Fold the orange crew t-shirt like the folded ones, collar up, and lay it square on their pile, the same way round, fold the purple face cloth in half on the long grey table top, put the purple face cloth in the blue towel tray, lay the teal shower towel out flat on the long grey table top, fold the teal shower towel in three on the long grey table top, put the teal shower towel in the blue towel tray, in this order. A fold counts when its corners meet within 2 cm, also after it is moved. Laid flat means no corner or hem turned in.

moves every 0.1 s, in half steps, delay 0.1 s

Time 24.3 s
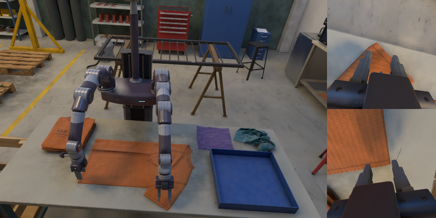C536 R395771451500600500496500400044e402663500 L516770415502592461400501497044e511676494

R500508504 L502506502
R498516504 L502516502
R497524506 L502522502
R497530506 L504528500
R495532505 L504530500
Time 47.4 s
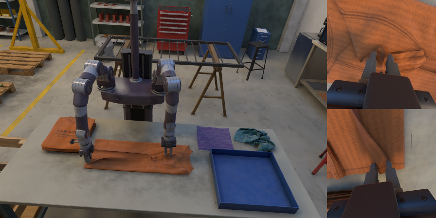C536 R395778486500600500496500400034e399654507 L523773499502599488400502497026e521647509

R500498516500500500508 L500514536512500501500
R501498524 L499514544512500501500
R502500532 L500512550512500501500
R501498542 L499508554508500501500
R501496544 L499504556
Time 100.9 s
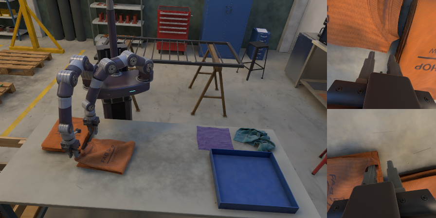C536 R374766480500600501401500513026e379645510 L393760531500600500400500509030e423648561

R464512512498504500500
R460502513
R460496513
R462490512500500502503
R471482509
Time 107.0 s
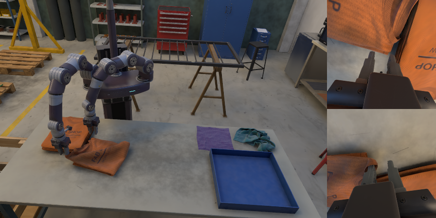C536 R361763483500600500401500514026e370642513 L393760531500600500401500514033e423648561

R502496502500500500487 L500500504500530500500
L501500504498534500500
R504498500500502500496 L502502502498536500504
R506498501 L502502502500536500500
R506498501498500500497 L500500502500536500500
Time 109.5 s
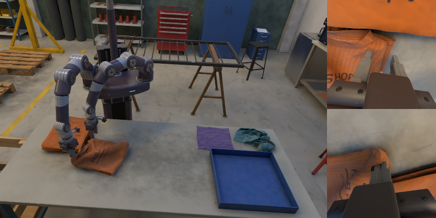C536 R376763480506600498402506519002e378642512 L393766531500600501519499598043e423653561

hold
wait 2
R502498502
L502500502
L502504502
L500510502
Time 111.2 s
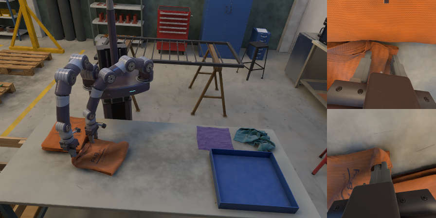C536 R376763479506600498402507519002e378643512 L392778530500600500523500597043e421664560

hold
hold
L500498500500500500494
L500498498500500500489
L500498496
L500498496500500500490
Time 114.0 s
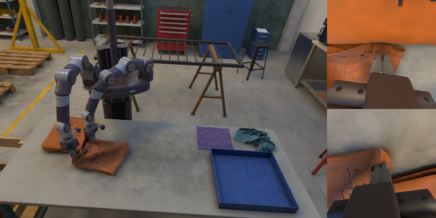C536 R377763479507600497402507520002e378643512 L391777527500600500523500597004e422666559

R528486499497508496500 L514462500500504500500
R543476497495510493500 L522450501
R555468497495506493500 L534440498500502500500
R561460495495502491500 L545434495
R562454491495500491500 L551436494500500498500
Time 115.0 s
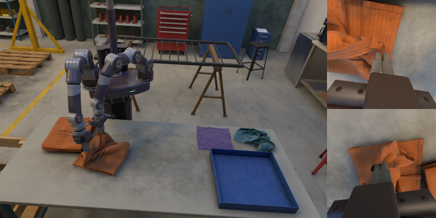C536 R404743474517598489405519525002e392628519 L414748522502600498525501597004e436635558

R558446491497500492500 L558442489501500494500
R556444491497498492500 L556440489499500496500
R554444490497498494500 L556440489499500496500
R554444490495500493500 L554440488499500496500
R556444491495500491500 L556442489499500496500
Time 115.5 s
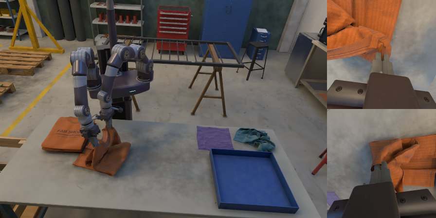C536 R419729471523596486406526524002e398620524 L429733519505600498525501597004e447622560

R558446489495500489500 L558442487499500494500
R560448489495500491500 L560444485499500494500
R564452488495500491500 L562448485499500494500
R566454486495500489500 L564450486499500494500
R566458486495500489500 L564454486499500494500
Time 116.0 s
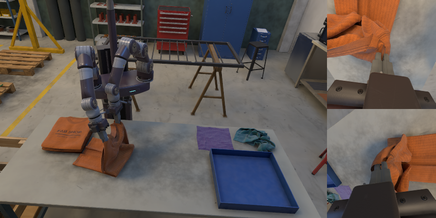C536 R434717467530594482408533523002e402616527 L443720515509600496526501597004e455614563

R560462487495500491500 L560460485499500494500
R552468490495498491500 L552466488499500496500
R537476492 L537476492499500496500
R524486499499500496500 L523486497
L510492499
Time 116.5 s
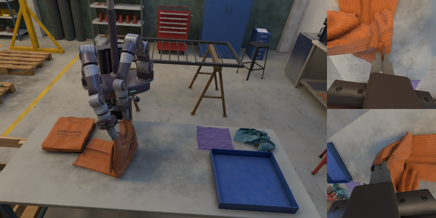C536 R448709464536591479411540521002e407615528 L457711511512599495526501597004e463609565

R502496500
L500498502
hold
hold
hold
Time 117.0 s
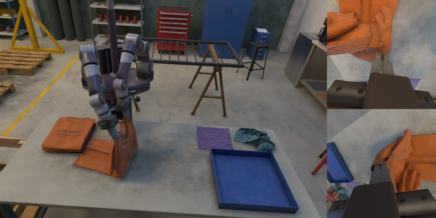C536 R448709463537591479411541521002e407615528 L457711511513599495526501597004e463609565

hold
hold
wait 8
R493494505 L493496505
R483492506 L485492508500500502500
R467490508500500502500 L470488514500500504500
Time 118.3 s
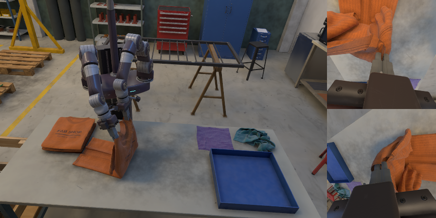C536 R447708463537591479411541521002e406614529 L456710511513599495526501597004e462609566

R450492512501500506500 L455490521501500504500
R440506515503500506500 L445504523503500504500
R438524517505500509500 L441520523503500506500
R444540513505500509500 L445536517
R452552512505500509500 L454546515501500504500
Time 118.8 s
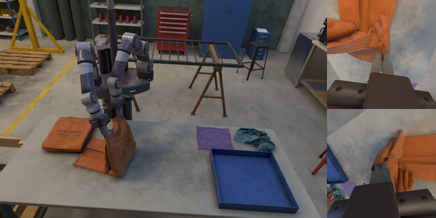C536 R433711466532593481409535522002e401613529 L443712516508600497526501597004e456610566

R454558515505500509500 L456552515501500504500
R454556515503500508500 L454552516500500504500
R452556516503500506500 L453552518500500504500
R450554516503502506500 L454552516501500504500
R452554516503500508500 L456554515
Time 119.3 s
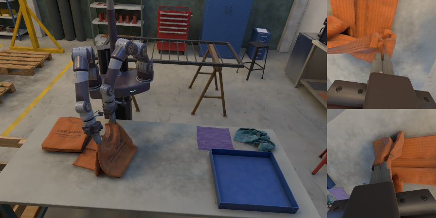C536 R421725469526595485407529523002e398618525 L431725519506600498525500597004e449617563

R454554513503500508500 L456556515500500504500
R454556515503500506500 L456556515500500504500
R454556515503500506500 L456556515500500504500
R454556515503500506500 L456554515500500504500
R454556515501500506500 L456556515501500504500
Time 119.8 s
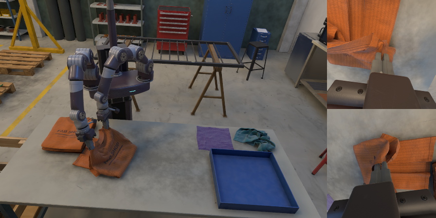C536 R408741473521597489406523524002e393627519 L419741523504600499525500597004e440629559

R454556516501502506500 L456556515501500504500
R454554513501502506500 L454556515
R454556515501500504500 L454556515500500504500
R454556515501500504500 L454556515
R454556516501500506500 L454556515500500504500
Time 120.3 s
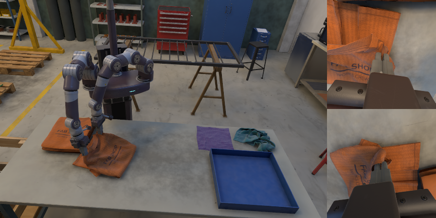C536 R394758477516598491405518525002e385641514 L405758526501600500525500597004e429646558

R454554515501500506500 L456554515
R458550513503500506500 L458548515
R464542512 L464540512
R477528509501500504500 L475528509
R485516506 L485516506
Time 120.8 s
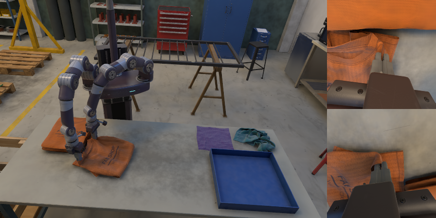C536 R382772480512599494404513525002e379651511 L393772529501600500525500597004e422660560

L494506503
R500500502
R502498502500500502500
hold
hold
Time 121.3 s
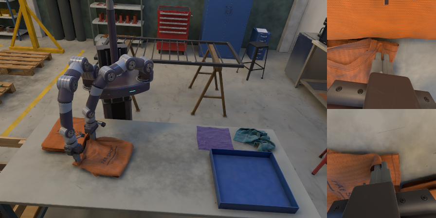C536 R381774480511599494404512525002e379652510 L392773530500600500525500597004e422661560

hold
hold
R506490501 L508490501
R516480498498500500500 L516482498
R531466496498500498500 L531468496
R541452493499500496500 L541454491
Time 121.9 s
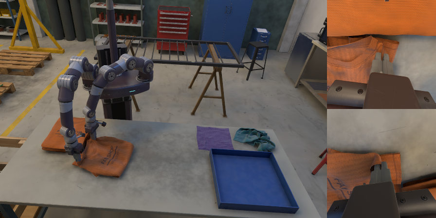C536 R383771479511599493404512525002e381649511 L394771529500600500525500597004e424656559

R554438490497500496500 L552442486
R560432487497500494500 L558436487
R562430487497500494500 L560434485500500498500
R560428489497500494500 L560434485500500496500
R560428487497500494500 L558432485499500496500
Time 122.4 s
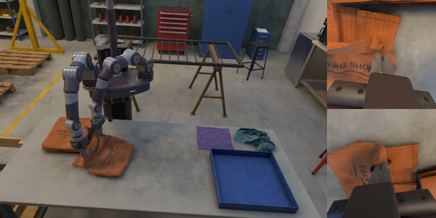C536 R396756476515598491405517525002e388638514 L407757525500600500525500597004e432643557

R562430487499500494500 L558432487499500496500
R562430487499500494500 L560434487499500494500
R562430487497500494500 L562434485
R562428485495500491500 L562432483499500496500
R562428485495500491500 L562430483499500494500
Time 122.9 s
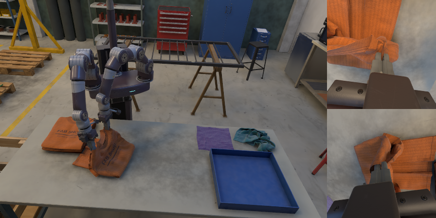C536 R413738472520597488406522524002e396625520 L423739521503600498525501597004e443627559

R562430487495498491500 L564432484
R564432488495498491500 L564434484499500496500
R570438490495500491500 L568440488
R575446493495498491500 L571446493
R581450496495494491500 L571452495500496498500
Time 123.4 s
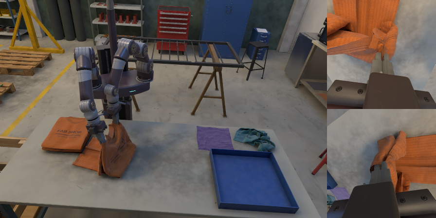C536 R432719467528595483408531523002e404616527 L442721516505600497525501597004e458613564

R585456498495492491500 L569456496500492500500
R587466501495492491500 L571466499502490500500
R588476505497490494500 L574476501502490502500
R590490507498490498500 L578492506502490502500
R589506511500490500500 L577508511502490502500
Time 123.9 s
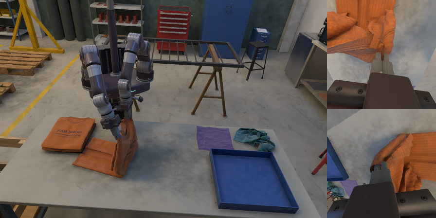C536 R455710467534592482408537514002e413616528 L462712515504600498518501598004e469607567

R579520514500490500500 L569520514501490504500
R565526516500492500500 L556526517501492504500
R543522513502496500500 L537524515502496502500
R523514509e513516496 L521516511500498500500e512502487
R507506507500498500500 L507506507500498500500
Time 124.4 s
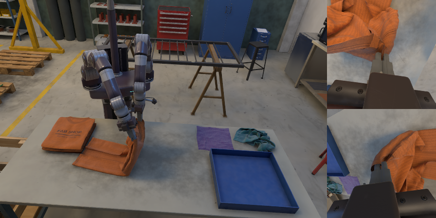C536 R473715469534593486407536509002e422623527 L477718518500600500511500599004e476609565

hold
hold
hold
hold
hold
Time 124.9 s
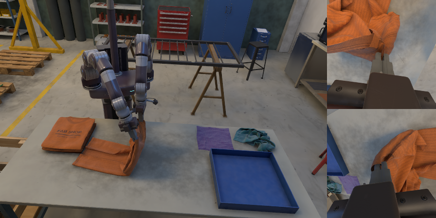C536 R473716470534593486407536508002e422623527 L477718519500600500511500599004e477608564

R498498502
hold
R498498502
hold
hold
hold
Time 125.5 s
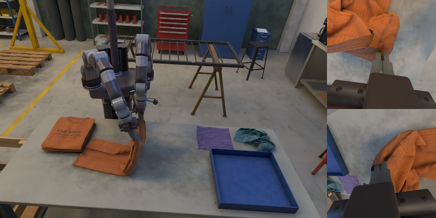C536 R473716470534593486407536508002e422623527 L477718519500600500511500599004e476608564

hold
R498498502
L498498502 B500501500
R496498503 L496498501 B501502500
R494498503 L494498503 B501502500
R494498501 L494498503 B501503500
R492498503 L492498503 B502504500
R489498505 L490498503 B502505500
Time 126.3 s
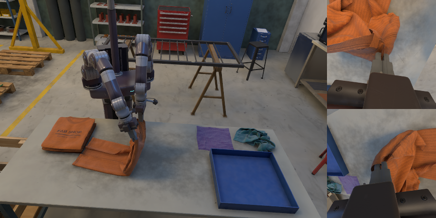C536 R473716469534593486407536508002e422623527 L477718519500600500511500599004e477608564

R488498503 L488498503 B502505500
R488498503 L486498502 B503506500
R486498502 L486498502 B503507500
R484498502 L484498502 B503508500
R482498502 L483498504 B503508500
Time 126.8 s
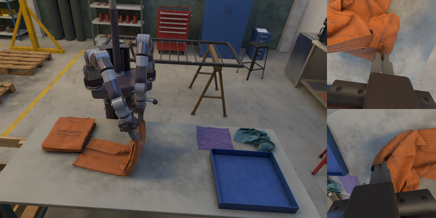C536 R473716470534593486407536508002e424621527 L477718519500600500511500599004e479608564

R479498504 L481498504 B504509500
R479498504 L479498504 B504510500
R480498502 L477498503 B505510500
R477498503500500500500 L477498503 B505510500
R475498503 L476498501 B505511500
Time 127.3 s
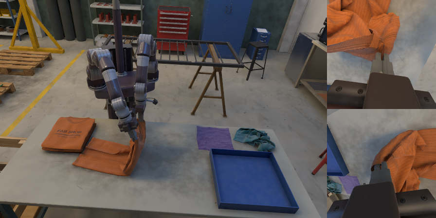C536 R473716469534593486407536508002e427620527 L477718519500600500511500599004e482609564

R473498503 L473498503 B505512500
R473498505 L473498505 B505512500
R473498503 L473498503 B505513500
R471498503 L471498503 B505513500
R469498502 L471498503 B506514500
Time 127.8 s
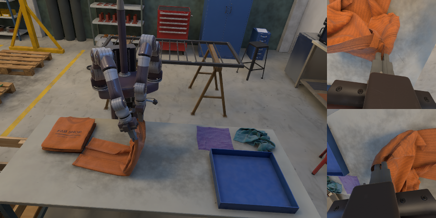C536 R473716470535593486407536508002e430618527 L477718519500600500511500599004e484609564

R469498502 L471498505 B506514500
R469498502 L469498504 B506514500
R469500504 L469500504 B506514500
R467498504 L467498504 B507515500
R467498504 L468498502 B507516500
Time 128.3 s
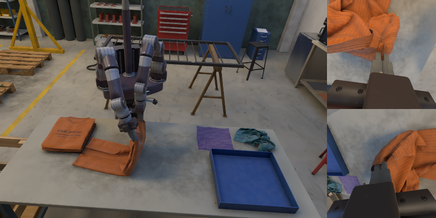C536 R473716470535593486407536508002e433617527 L477718519500600500511500599004e488609564

R469498504 L468498502 B507516500
R469498504 L469498504 B506515500
R465498504 L467498506 B506515500
R463498504 L465498504 B507516500
R465496504 L465498504 B507516500
